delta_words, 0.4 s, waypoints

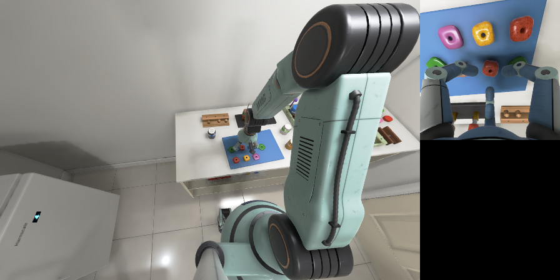R 182 687 352, 0 100 1, -91 -1 42, 45, tips 0 -31 133, 26 15 132, -27 15 133. Base. Camera 731, 0 87 49, 100 0 0

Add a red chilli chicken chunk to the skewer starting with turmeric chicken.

R left 2 down 32 near 1 tipaway 0 open 1t500500500i500500499m500500500
